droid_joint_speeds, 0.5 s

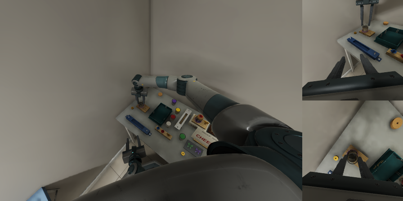R joints 64 15 -88 64 -111 75 -105, 681 -91 73, 0 -1 -100, -41 -91 1, 44. L joints -14 15 -58 121 -51 -71 62, 373 39 78, 81 0 -58, 0 -100 0, 60. Torso joints 918. Base. Camera 126 -22 816, 58 -18 -79, -29 -96 0

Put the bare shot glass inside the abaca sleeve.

[0.00, 0.00, 0.00, -0.01, 0.00, -0.01, -0.01, 0.70, 0.00, 0.00, 0.00, 0.00, 0.00, 0.00, 0.00, 0.53, 0.000, 0.000, 0.000, 0.000]
